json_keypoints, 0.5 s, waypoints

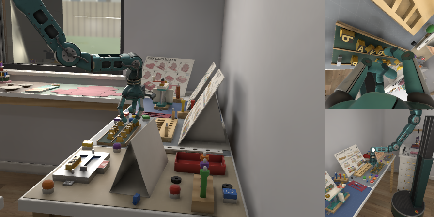R 516 35 53, -16 -39 -91, -35 -84 42, 33, tips 0 30 107, 18 11 153, -20 12 153. Base. Camera 282 -1251 372, 27 94 -20, 96 -27 4
{"arm": {"points": [534.7, 82.2, 162.1, 525.0, 57.5, 42.1, 506.5, 13.2, 64.4], "thumb": [0.0, 29.7, 106.6], "index": [18.3, 10.5, 152.5], "middle": [-20.3, 11.7, 152.5]}, "base": [0.0, 0.0, 0.000]}

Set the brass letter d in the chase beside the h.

{"arm": {"points": [533.2, 81.7, 146.6, 525.0, 57.7, 26.3, 506.6, 13.0, 48.2], "thumb": [0.0, 29.7, 106.1], "index": [18.8, 10.9, 153.2], "middle": [-20.2, 11.8, 153.2]}}
